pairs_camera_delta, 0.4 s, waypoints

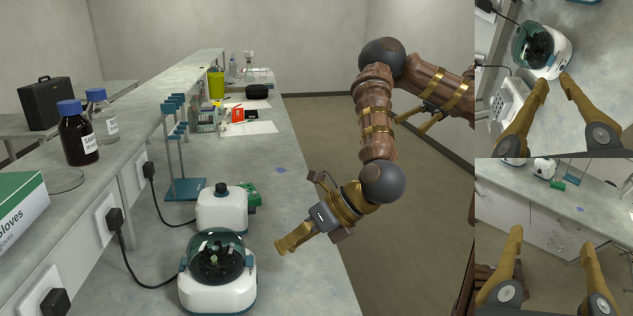R 557 -108 1046, -83 55 7, -19 -40 90, 100. L 97 165 617, -66 61 45, 61 8 79, 20. Camera 533, -5 -92 -40

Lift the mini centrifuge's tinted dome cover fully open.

R: position x=+0 y=+0 z=+0 | L: position x=-20 y=+25 z=+10 rotation rx=-0.7 ry=-0.7 rz=+0.2
